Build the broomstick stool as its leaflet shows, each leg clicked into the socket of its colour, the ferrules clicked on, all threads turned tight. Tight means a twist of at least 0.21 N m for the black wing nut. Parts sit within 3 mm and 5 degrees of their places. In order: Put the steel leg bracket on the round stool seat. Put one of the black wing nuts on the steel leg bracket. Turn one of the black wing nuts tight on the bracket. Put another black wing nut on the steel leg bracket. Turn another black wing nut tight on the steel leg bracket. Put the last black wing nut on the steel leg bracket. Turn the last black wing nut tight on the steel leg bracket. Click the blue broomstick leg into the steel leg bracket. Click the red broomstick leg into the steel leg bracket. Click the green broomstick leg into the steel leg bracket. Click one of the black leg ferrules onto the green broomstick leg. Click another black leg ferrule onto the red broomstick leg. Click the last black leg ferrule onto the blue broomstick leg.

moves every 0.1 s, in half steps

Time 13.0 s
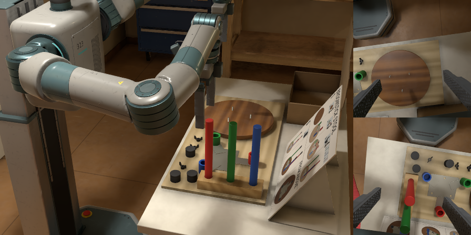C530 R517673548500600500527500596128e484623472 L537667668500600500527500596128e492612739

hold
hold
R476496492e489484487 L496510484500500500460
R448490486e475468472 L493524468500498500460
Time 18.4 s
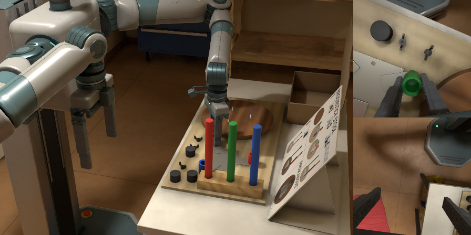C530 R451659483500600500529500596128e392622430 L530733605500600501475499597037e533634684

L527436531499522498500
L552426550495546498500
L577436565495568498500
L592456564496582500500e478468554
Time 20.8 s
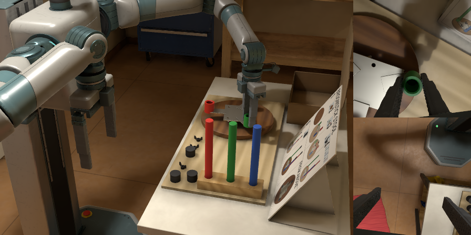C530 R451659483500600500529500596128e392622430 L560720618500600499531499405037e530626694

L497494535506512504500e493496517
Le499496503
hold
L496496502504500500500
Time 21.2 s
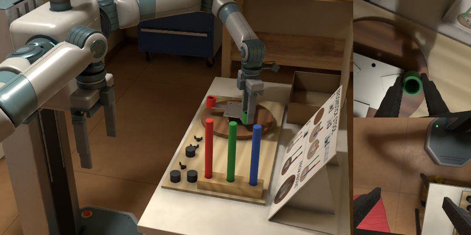C530 R451659483500600500529500596128e392622430 L560720622499600499526500403037e528626696

hold
L498494501504502500500
hold
hold
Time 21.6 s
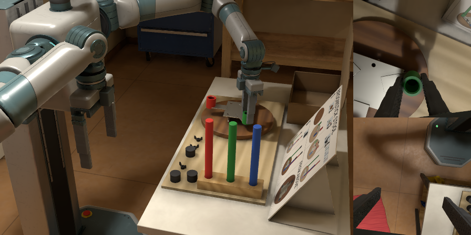C530 R451659483500600500529500596128e392622430 L560720622499600500525500403037e529626696

L497494504504500500500
L497498504505502497500
L497502504506504495500
L499504503506506495500
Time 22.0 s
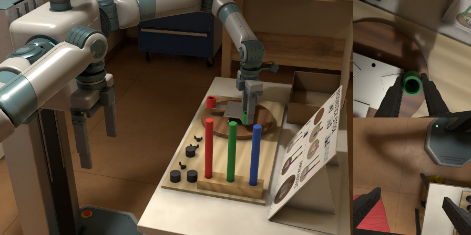C530 R451659483500600500529500596128e392622430 L560720622501600500524500403037e529626696

L498506501505506497500
L499506503505504497500
L497508504
L497508504
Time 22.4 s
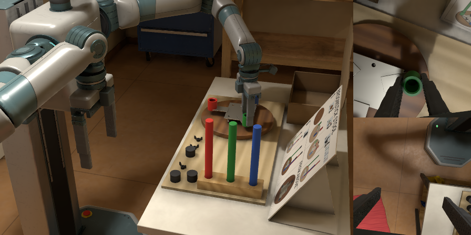C530 R451659483500600500529500596128e392622430 L560723622503600501521500402037e529627696

L497508504
L498506501
L498506501
L498506501
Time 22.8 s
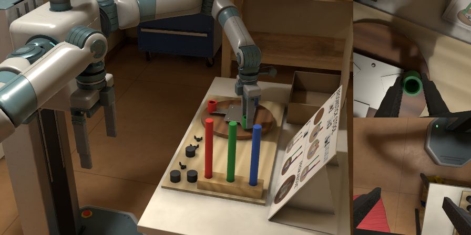C530 R451659483500600500529500596128e392622430 L560725622504600501521500402037e529628696

L497508504
L497508504
L496508502
L496506502
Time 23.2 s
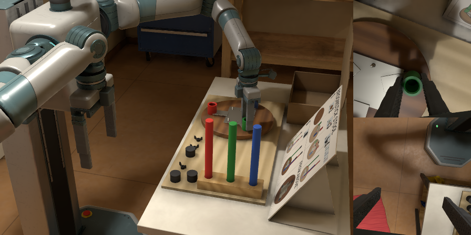C530 R451659483500600500529500596128e392622430 L560727622503600501521500402037e529629695

L496506502
hold
L498494501
L499494503
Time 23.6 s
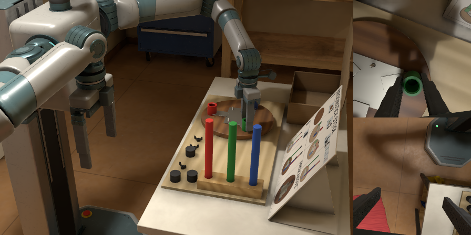C530 R451659483500600500529500596128e392622430 L560727622504600501521500402037e529630695

hold
hold
hold
hold
L497494504504500500519
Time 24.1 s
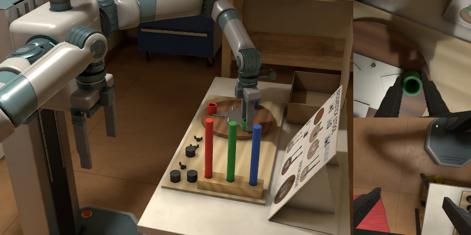C530 R451659483500600500529500596128e392622430 L560727622503600501521500402037e529630695

L497500504500500500500
L495500503
L492488502
L484468499500498500500
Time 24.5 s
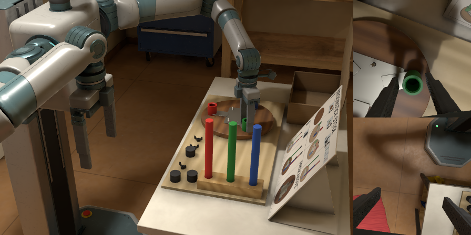C530 R451659483500600500529500596128e392622430 L560727622503600501521500402056e529630696

L454458492500488500500
L420464486498474501500
L394482481498448501500
L386498478496424502500
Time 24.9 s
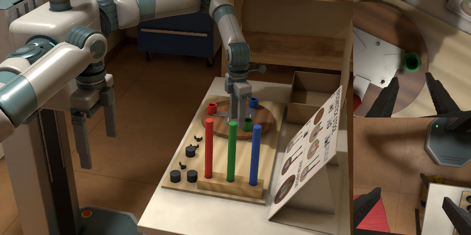C530 R451659483500600500529499596128e392622430 L549721620504600501535500406056e528627698

L381512476497406504500e500548500
L381518476497398504500e496586502
L384520477498404505500e494604496
L389518479497416504485e496586491
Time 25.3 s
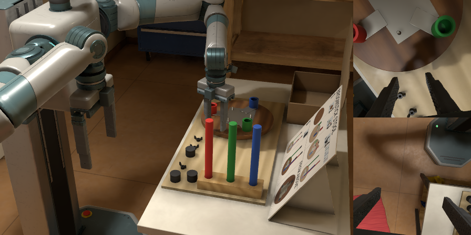C530 R451659483500600500529499596128e392622430 L528724615502600501580499440056e527639698

L409514483499442503500
L431510487499466503500
L461504493
hold
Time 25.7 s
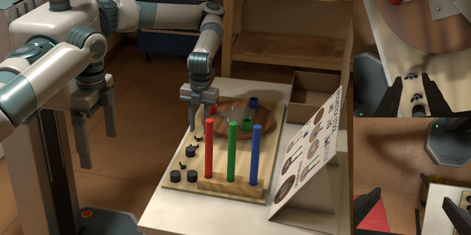C530 R451659483500600500529499596128e392622430 L515726612500600500593500464041e528646695

hold
L498498501500500500500
hold
hold
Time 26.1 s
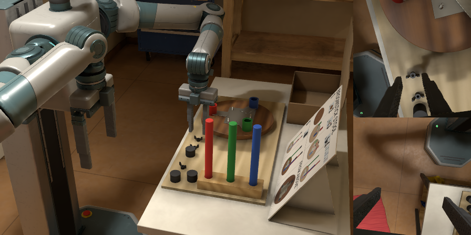C530 R451659483500600500529499596128e392622430 L514726612500600500593500464041e528647695

L499500503
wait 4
L498498501
hold
hold
L500518500
L502536499
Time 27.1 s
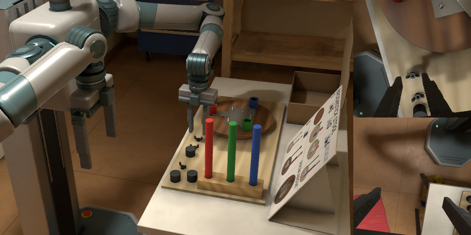C530 R451659483500600500529499596128e392622430 L515728612500600500593500464041e528647695

L502546499
L500538500
L498522501
L496510502
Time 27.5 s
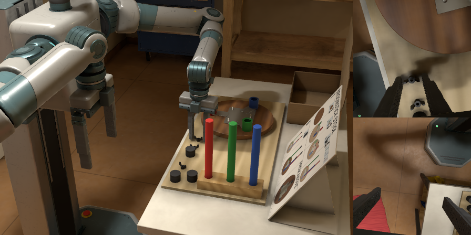C530 R451659483500600500529499596128e392622430 L515734612500600500593500464041e527651694

hold
L499500503499500498460
hold
L499498503
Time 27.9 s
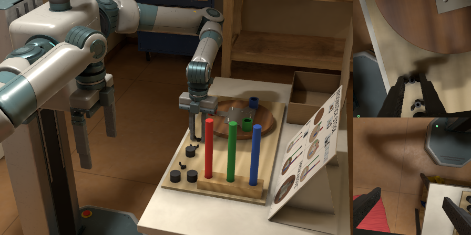C530 R451659483500600500529499596128e392622430 L515734612500600500593500464031e527652694

hold
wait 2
L508482507
L517466516500494500500
L532456529500466500500
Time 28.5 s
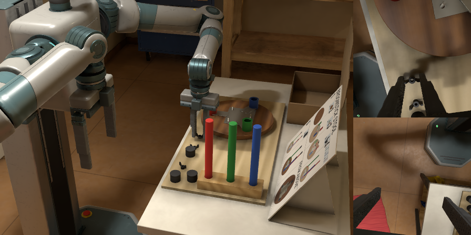C530 R451659483500600500529499596128e392622430 L517731613501600500594500466031e527650695

L544460539500432500500
L547470541500404500500e481484547
L541480538498392501500e481490538
L537486533500386500500
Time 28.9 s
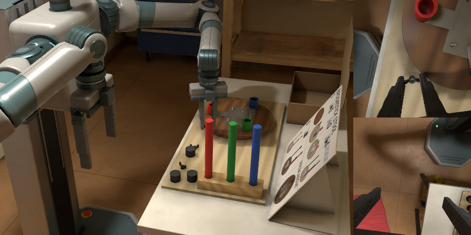C530 R451659483500600500529500596128e392622430 L524726620500600500598500522031e524647703

L536488531500386500500
L535488530500386500500
L536488531500384500500
L533488530500384500500
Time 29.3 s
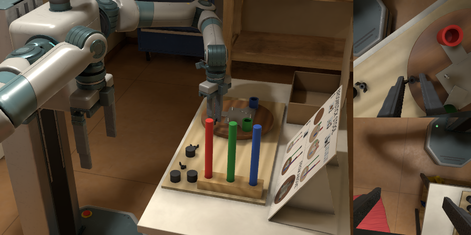C530 R451659483500600500529499596128e392622430 L531724625500600500560500580031e520647708

L534488532500384500500e487496522
L534488532502386499500
L536486531501386497500
L539486534499386498500
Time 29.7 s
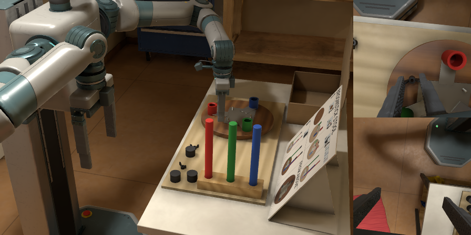C530 R451659483500600500529500596128e392622430 L537722630500600500495500600031e518647712

L543486537499390498500
L543486537500412500500
L539488534500442500500
L526492525500470500500e496488509
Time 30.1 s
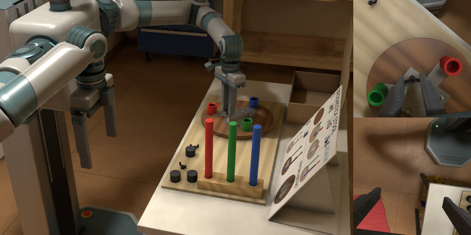C530 R451659483500600500529500596128e392622430 L545720636500600500448500586031e515647716

hold
hold
hold
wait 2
L498500501
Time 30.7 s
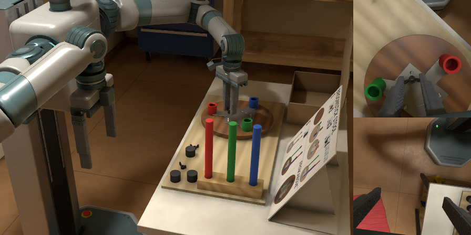C530 R451659483500600500529500596128e392622430 L545720637500600500446500584031e515645717

L497504499
L495508498
L495512498
L495512498
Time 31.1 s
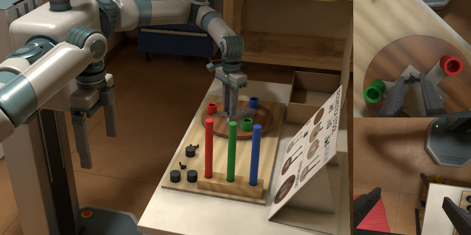C530 R451659483500600500529500596128e392622430 L545721637500600500446500584031e515646716

L497512499
L498512501
L498512501
L498512501
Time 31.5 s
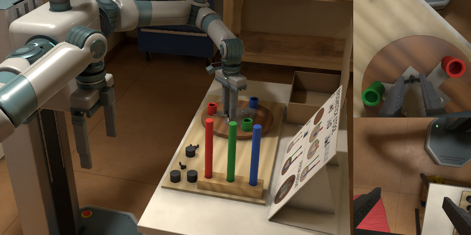C530 R451659483500600500529500596128e392622430 L545724637500600500446500584031e515647716

L498510501
L498510501
L498510501
L498514501
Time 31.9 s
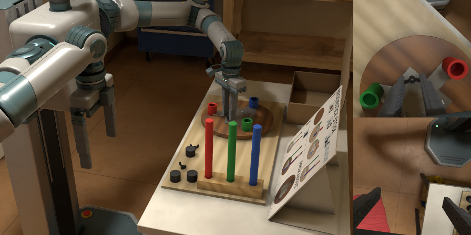C530 R451659483500600500529500596128e392622430 L545726637500600500446500584031e515648716

L498512501
L498512501
hold
hold
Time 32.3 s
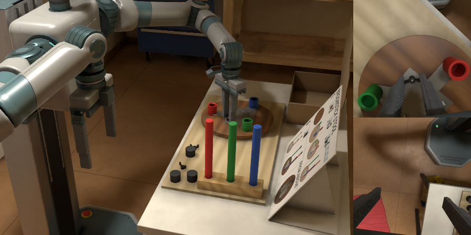C530 R451659483500600500529500596128e392622430 L545727637500600500446500584031e515649716

L498498501
hold
hold
hold
hold
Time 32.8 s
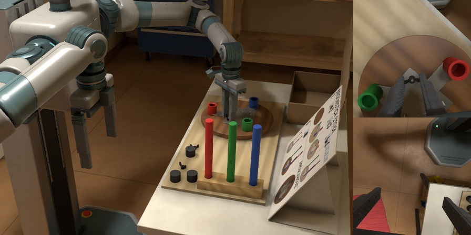C530 R451659483500600500529500596128e392622430 L545727637500600500446500584031e515649716

hold
L500498500500542500500
L500498500500586500500
L500498500500620500500
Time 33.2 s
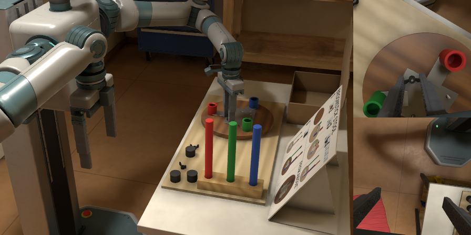C530 R451659483500600500529500596128e392622430 L545727637500600500474500596031e515649716

L499498498500628500500e505488497
L497500499500630500500
L497500499500628500500
L498500501500628500500
